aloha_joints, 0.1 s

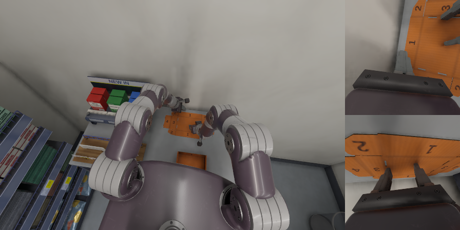R joints -18 65 47 61 -4 -30 1, 513 -34 20, 56 22 -80, -37 93 0, 59. L joints -3 76 25 49 79 25 20, 608 64 61, 35 -43 -83, -93 -6 -37, 0. Torso joints 919. Base. Camera 10 16 930, 52 11 -85, 21 -98 0
[-0.061, 1.333, 0.433, 0.855, 1.376, 0.433, 0.341, 0.00, -0.311, 1.142, 0.828, 1.057, -0.076, -0.532, 0.015, 0.63, 0.919, 0.000, 0.000, 0.000]

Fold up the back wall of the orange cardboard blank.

[-0.108, 1.380, 0.396, 0.827, 1.373, 0.413, 0.390, 0.00, -0.269, 1.126, 0.862, 1.092, -0.115, -0.566, 0.019, 0.64, 0.918, 0.000, 0.000, 0.000]
